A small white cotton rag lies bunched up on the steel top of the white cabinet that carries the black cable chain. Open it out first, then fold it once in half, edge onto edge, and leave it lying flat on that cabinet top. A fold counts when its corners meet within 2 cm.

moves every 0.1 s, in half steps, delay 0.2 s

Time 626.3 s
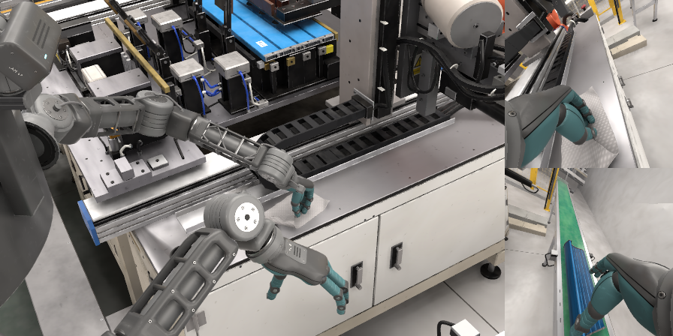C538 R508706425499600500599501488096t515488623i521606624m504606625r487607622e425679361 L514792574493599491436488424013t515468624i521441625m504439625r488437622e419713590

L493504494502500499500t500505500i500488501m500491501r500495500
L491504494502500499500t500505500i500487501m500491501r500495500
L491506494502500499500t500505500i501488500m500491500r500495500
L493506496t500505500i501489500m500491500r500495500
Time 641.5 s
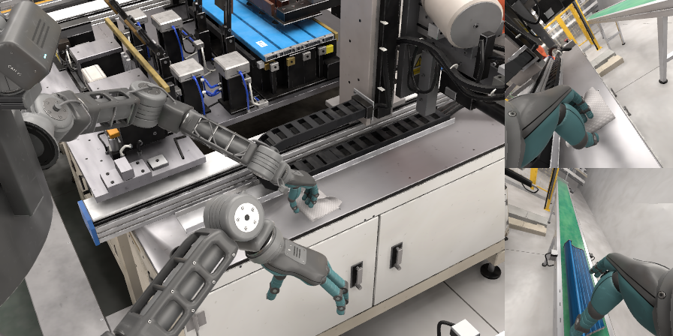C538 R508706425499600499599501488096t515488623i521606624m504606625r487607622e425679361 L515791577500600500414500448029t515476624i521431625m504431625r488430622e415710595

L489498493
L487500493
L488500491
L489500493
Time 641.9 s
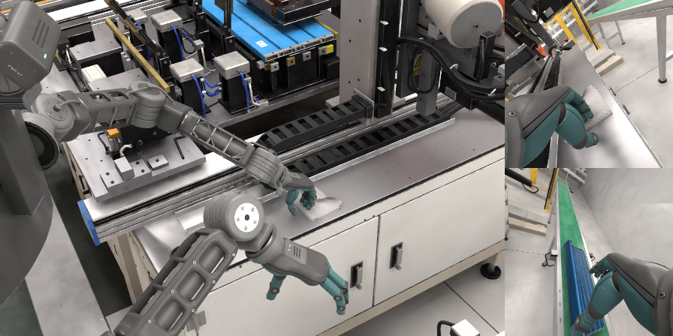C538 R508706425499600500599501488096t515488623i521606624m504606625r487607622e425679361 L514791576500600501414500448029t515476624i521431625m504431625r488430622e413709595

L493498494
L498488500500492502500
L502476500500484500500t500494500i500505500m500505500r500505500
L506472499500482500500
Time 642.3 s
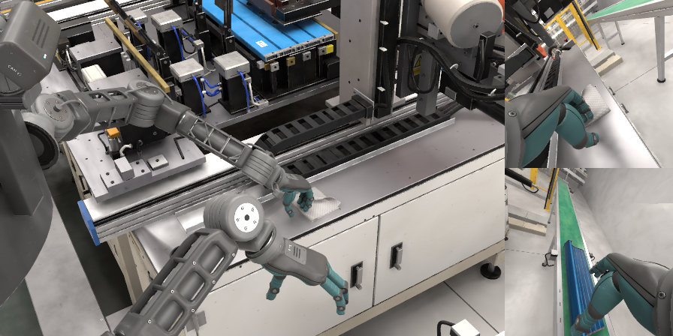C538 R508706425499600500599501488096t515488623i521606624m504606625r487607622e425679361 L512790575500600501415500447029t515476624i521431625m504431625r488430622e413709596

L506476499500484500500t500494500i500505500m500505500r500505500
L508484500500484500500t500495500i500505500m500505500r500505500
L508490500500482498500t500496499i500502500m500501500r500506500
L508496500502482499500t500498500i500503500m500503500r500503500
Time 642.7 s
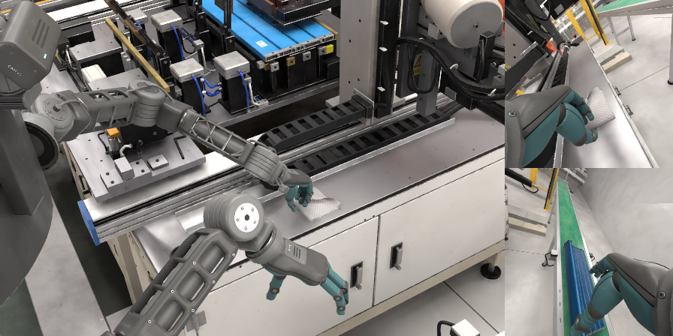C538 R508706425499600499599501488096t515488623i521606624m504606625r487607622e425679361 L513785575500600500422500437016t515469625i521437625m504437625r488436622e414709595

L508496502502480499500t501494498i500503499m500502499
L510496502502478499500t500501500i500501500m500501500
L514494503504474499500t500501500
L516494502505470497500e529508474
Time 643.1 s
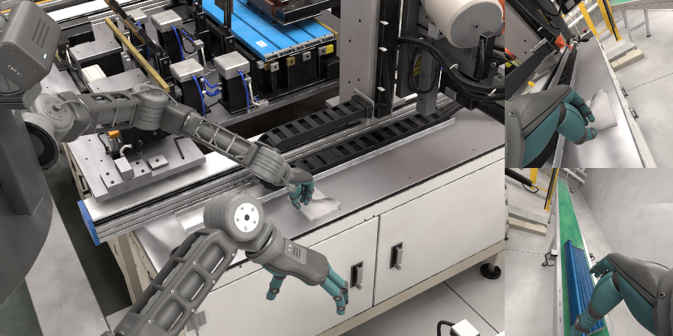C538 R508706425499600499599501488096t515488623i521606624m504606625r487607622e425679361 L515784575501600502432502427009t516464623i521441625m504440625r488440622e417711592

L520492503505466497500
L519492505505464497500
L518492504502466499500
L514496503502476499500
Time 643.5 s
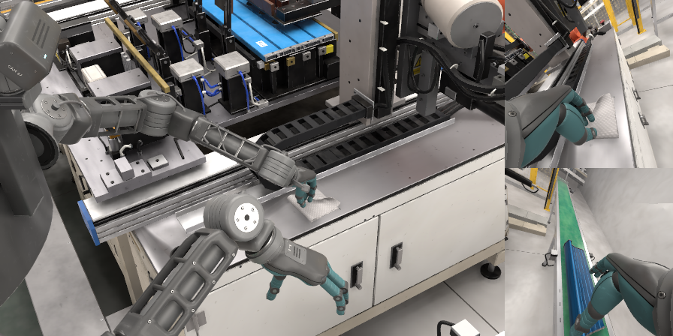C538 R508706425499600499599501488096t515488623i521606624m504606625r487607622e425679361 L518783576502600505450505414012t515466624i521440625m504439625r488440622e423713586

L510496502502484499500
L503498503502492499500
L502500500
hold
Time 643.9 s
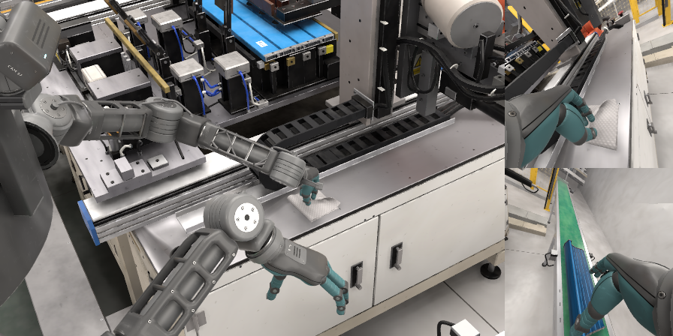C538 R508706425499600499599501488096t515488623i521606624m504606625r487607622e425679361 L521782576502600506462507408012t515466624i521440625m504439625r488440622e426714582

L500500500500500500500
L500500500
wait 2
L502506500506496499500t500499500i500501500m500501500r500502500
L506512501513494497500t500494498i500504498m500502499
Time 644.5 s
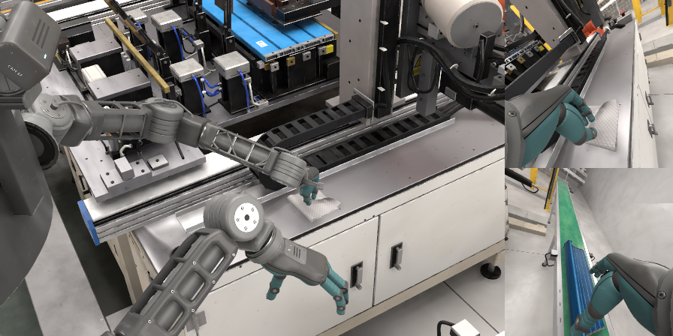C538 R508706425499600500599501488096t515488623i521606624m504606625r487607622e425679361 L521782577503600507462507408012t515466624i521440625m504439625r488440622e427714582

L510516500518494494500t500498500i500502500m500501500
L510518502520492492500t501493498i499504499m500502499
L508524502518492494500t501489497i499506498m500503499
L506530501514494495500t500502501i500499500m500501500
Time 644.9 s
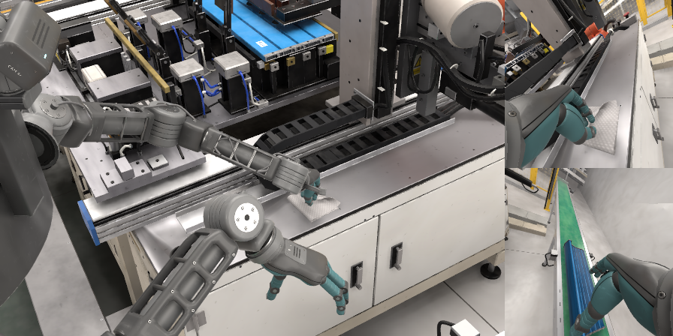C538 R508706425499600499599501488096t515488623i521606624m504606625r487607622e425679361 L522784577505599515466516407006t515463623i521442625m504441625r488441622e429717577

L504534501t500502501i500499501
L501534502t500499500i500501500m500501500
L501522506496500501500t500499500i500501500m500500499r500499500
L503510507491500502500t499506501i500496500m500496500r500496500
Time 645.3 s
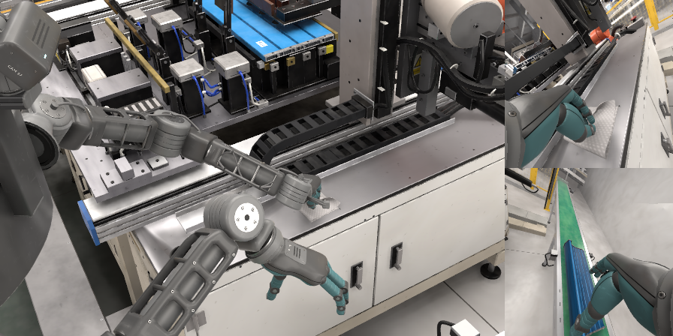C538 R508706425499600499599501488096t515488623i521606624m504606625r487607622e425679361 L524790578507597523470524408003t516461623i521443625m504442625r488441622e431720572

L502502511489500504500t499512502i500492501m500494501r500495500
L502502511489500504500t500513502i500492501m500493501r500494500
L500504510491500504500t500514502i500493501m500495501r500495500
L500504508493500503500t500516501i500495500m500495500r500495500
